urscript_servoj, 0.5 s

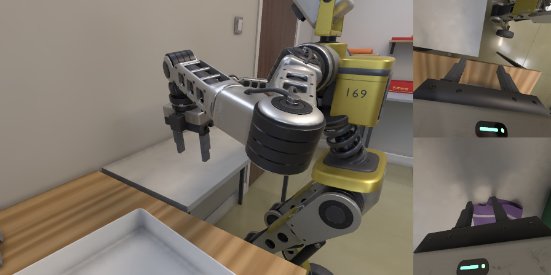R joints 54 39 -56 83 -118 95 29, 501 -251 27, 0 1 -100, 8 -100 -1, 41. L joints 114 114 -104 137 -82 98 -65, 223 369 159, 0 -17 -98, -100 1 -1, 70. Torso joints 336. Base. Camera -150 805 413, 57 -75 -35, -79 -61 1
servoj([0.9442, 0.6847, -0.9697, 1.4456, -2.0571, 1.6608, 0.5136]) # right
rq_move(160) # right
servoj([1.9924, 1.9928, -1.8215, 2.3928, -1.4274, 1.7105, -1.1290]) # left
rq_move(94) # left
set_torso([0.336])
set_base([0.000, 0.000, 0.0000])

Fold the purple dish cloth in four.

servoj([0.9323, 0.6730, -0.9784, 1.4311, -2.0698, 1.6403, 0.5126]) # right
set_base([0.000, 0.000, 0.0001])
